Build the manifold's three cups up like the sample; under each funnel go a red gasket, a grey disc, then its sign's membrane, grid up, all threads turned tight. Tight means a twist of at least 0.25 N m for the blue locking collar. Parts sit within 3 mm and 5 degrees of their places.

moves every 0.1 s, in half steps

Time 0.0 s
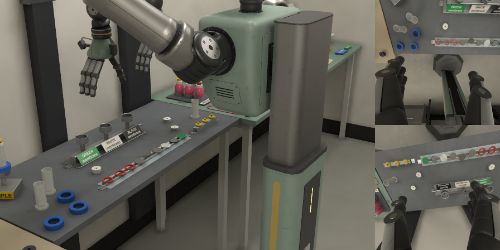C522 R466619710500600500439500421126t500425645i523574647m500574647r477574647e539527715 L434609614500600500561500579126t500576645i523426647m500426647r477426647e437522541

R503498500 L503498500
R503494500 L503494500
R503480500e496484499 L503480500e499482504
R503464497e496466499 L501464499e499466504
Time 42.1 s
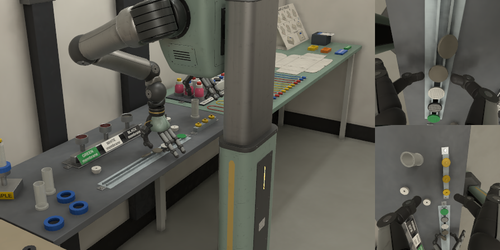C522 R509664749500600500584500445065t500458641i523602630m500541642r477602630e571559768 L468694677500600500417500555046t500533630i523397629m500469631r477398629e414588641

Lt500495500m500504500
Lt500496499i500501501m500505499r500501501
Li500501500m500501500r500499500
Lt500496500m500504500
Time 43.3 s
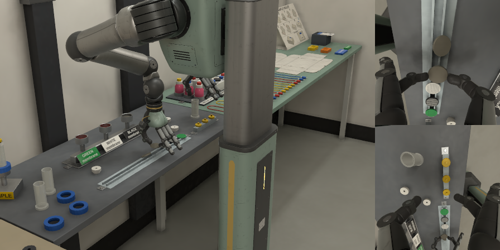C522 R509664749500600500584500445065t500458641i523602630m500541642r477602630e571559768 L465688678500600500417500555033t500527629i523407638m500476630r477404635e411584640

L440452519t500494498i500502501m500509497r500505504
L430450523i500503502r500503502
L425450526
L420452527i500505503
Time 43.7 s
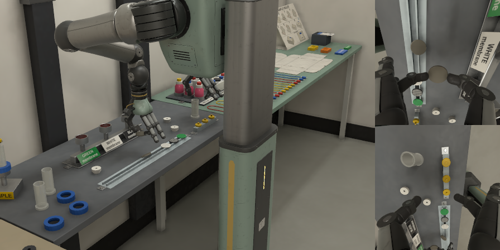C522 R509664749500600500584500445065t500458641i523602630m500541642r477602630e571559768 L450677683500600500417500555033t500527629i523410639m500476631r477412641e404575636

L420456527
L417460527
L417464527i500504502r500498499
L417474527
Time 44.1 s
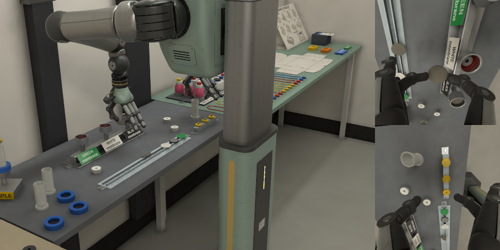C522 R509664749500600500584500445065t500458641i523602630m500541642r477602630e571559768 L432669689500600500417500555033t500527629i523414642m500476631r477413642e400567631

L419486525e496478499
L435506519i500504502
L456522512
L480528505501500501500
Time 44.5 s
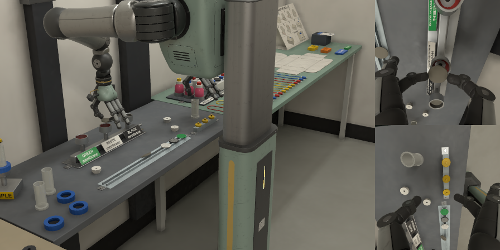C522 R509664749500600500584500445065t500458641i523602630m500541642r477602630e572559767 L418670694500600500417501555033t500527629i523418644m500476631r477411640e400565631

L496524499
L501512496i500502501
hold
L501498499
